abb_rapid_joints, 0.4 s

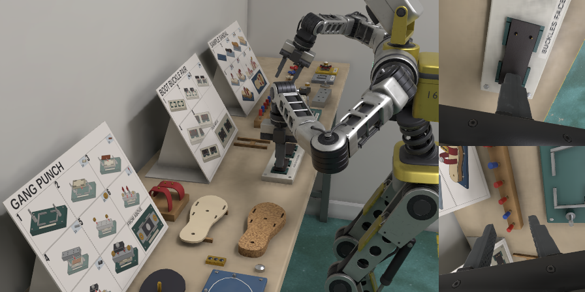R joints 93 63 -79 130 79 -90 -24, 407 -223 163, 39 0 -92, -92 -1 -39, 47. L joints 49 60 -52 129 -104 103 -29, 336 237 47, 0 0 -100, -100 0 0, 0. Torso joints 390. Base. Camera 77 1832 766, 24 -89 -38, -96 -27 1
T_ROB_R: MoveAbsJ [93.2,63.0,-79.4,130.2,78.7,-90.3,-24.0], vmax, fine, tool0;
T_ROB_R: g_MoveTo 46.8;
T_ROB_L: MoveAbsJ [49.1,59.8,-51.6,128.7,-104.3,103.3,-29.4], vmax, fine, tool0;
T_ROB_L: g_MoveTo 0.0;
Set_torso [389.6];
Set_base [0.0,0.0,0.0];

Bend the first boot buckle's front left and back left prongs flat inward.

T_ROB_R: MoveAbsJ [93.2,62.9,-79.5,130.1,78.6,-90.3,-24.0], vmax, fine, tool0;
T_ROB_L: MoveAbsJ [48.2,59.9,-52.0,128.5,-105.2,102.3,-29.8], vmax, fine, tool0;
Set_base [-0.2,0.0,0.0];
